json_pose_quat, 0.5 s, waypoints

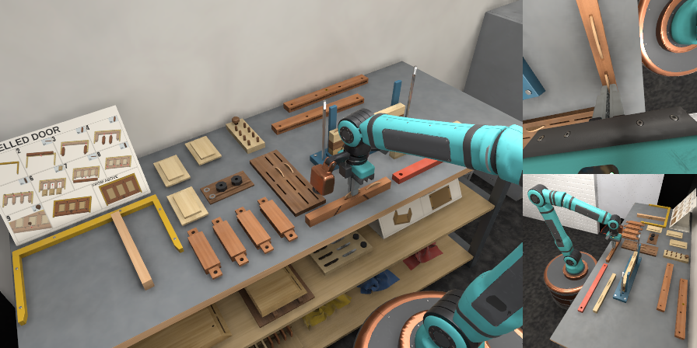R 441 115 58, 0 0 -100, -99 -13 0, 3. Base. Camera -309 616 915, 72 -22 -66, -35 -93 -8
{"arm": {"position": [0.441, 0.115, 0.058], "rotation": [0.002, 0.751, -0.660, 0.000], "gripper": 0.003}, "base": [0.000, 0.000, 0.000]}

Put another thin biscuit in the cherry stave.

{"arm": {"position": [0.440, 0.115, 0.045], "rotation": [0.002, 0.749, -0.662, 0.001], "gripper": 0.000}}
